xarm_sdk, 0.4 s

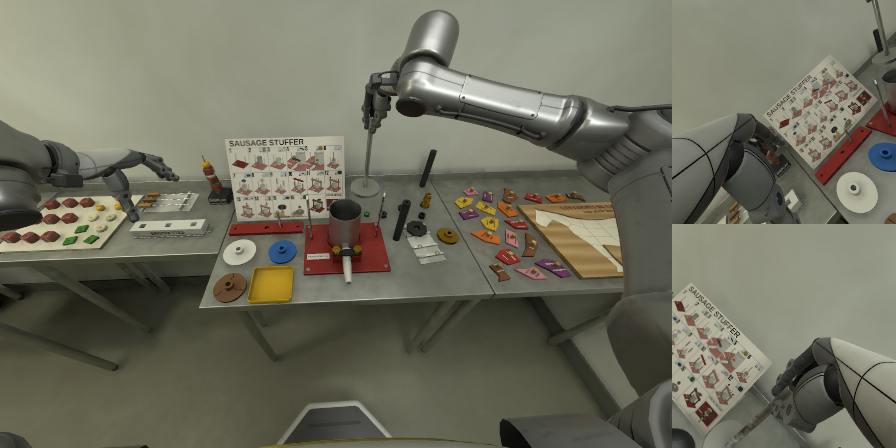R 728 -130 384, 18 4 -98, 95 25 18, 3, tips 17 41 134, 26 62 136, 6 59 135, -11 47 60. L 556 379 314, 17 -5 -98, -95 25 -17, 104, tips 9 10 133, 25 -112 135, 6 -113 135, -11 -113 131. Base. Head -3 46. Camera 137 -3 638, 69 -4 -72, -5 -100 0
right.set_servo_cartesian([728.0, -130.3, 384.4, 169.5, 0.2, 104.5])
right.set_gripper_position(23)
right.move_thumb(17.1, 41.3, 133.5)
right.move_index(25.7, 61.6, 135.7)
right.move_middle(5.9, 59.0, 134.8)
right.move_ring(-10.7, 47.0, 60.2)
left.set_servo_cartesian([555.8, 379.5, 313.9, -170.0, -0.1, -105.0])
left.set_gripper_position(850)
left.move_thumb(8.8, 9.9, 133.1)
left.move_index(24.9, -112.4, 134.9)
left.move_middle(6.5, -112.6, 135.3)
left.move_ring(-11.3, -113.2, 131.3)
base.move(0.0, 0.0, 0.0)
head.move(-3.1, 46.0)

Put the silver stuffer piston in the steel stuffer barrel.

right.set_servo_cartesian([675.0, -76.4, 385.5, 170.0, 0.1, 104.7])
right.set_gripper_position(0)
right.move_thumb(17.1, 57.3, 127.6)
right.move_index(23.2, 50.1, 131.4)
right.move_middle(5.9, 52.8, 131.6)
right.move_ring(-10.7, 47.1, 60.2)
left.set_servo_cartesian([555.4, 380.1, 314.4, -169.9, -0.1, -105.0])
base.move(0.0, -0.1, 0.0)
